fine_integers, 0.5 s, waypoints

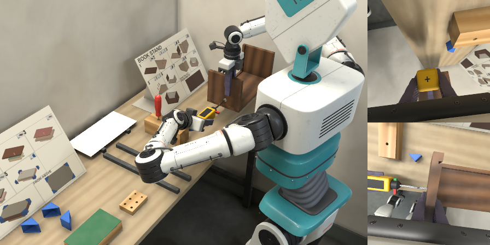R 478 -115 1002, 0 -1 -100, 25 -97 1, 16. L 447 51 948, 22 -84 -50, 97 26 0, 42. Base. Camera -538 1021 1947, 61 -53 -59, -65 -76 0
47833,-11549,100196,31037,3918,41,1581,44744,5111,94767,13398,17441,-7751,4177,0,0,0

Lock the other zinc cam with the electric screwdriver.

47670,-11234,100652,30683,4049,208,0,44980,4080,94855,13391,17401,-7686,3183,-22,-1,0
